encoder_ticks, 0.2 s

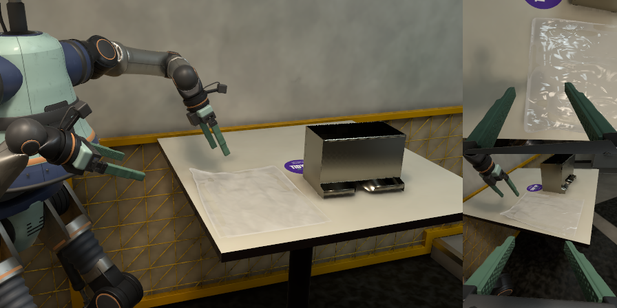R joints 16 25 -9 134 -108 83 -10, 374 -54 936, 28 83 -48, 89 -41 -19, 80. L joints 32 76 -38 135 54 -95 -76, 366 362 842, 31 26 -91, 79 -60 9, 80. Torso joints 268. Camera 999 -807 1322, -42 83 -35, 89 45 1
2226,2328,1945,3570,821,2997,1934,80,2412,2916,1612,3584,2660,965,1186,80,268

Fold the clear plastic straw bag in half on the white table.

2228,2328,1945,3570,821,2998,1935,80,2428,2917,1590,3589,2642,951,1125,80,267
